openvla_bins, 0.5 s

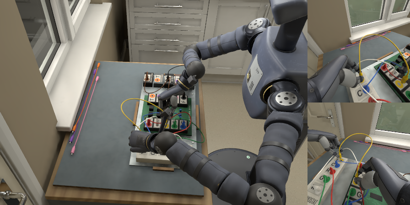R 52 59 1182, -5 97 23, -100 -6 6, 0, tips 15 39 124, 15 60 127, 6 45 63, -10 43 56, -22 42 50. L -38 142 1098, 12 25 96, 97 17 -17, 0, tips 14 -36 125, 16 -58 126, 7 -45 62, -10 -43 56, -22 -42 51. Base. Camera 977, 1 -70 -71

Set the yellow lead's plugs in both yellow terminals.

128 131 130 129 120 135 0 127 128 128 128 128 128 128 128 128 128 128 128 128 128 128 128 131 130 129 122 131 1 128 128 128 128 128 128 128 128 128 128 128 128 128 128 128 128 128 128
